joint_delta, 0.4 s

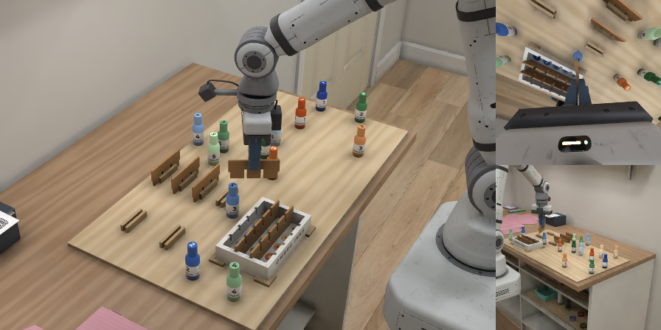R joints -22 12 116 0 52 -14, 462 167 138, -1 0 -100, 59 -81 0, 3. Torso joints 405. Camera -103 1093 894, 43 -69 -58, -84 -55 3

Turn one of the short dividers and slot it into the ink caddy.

R468458560499480710497
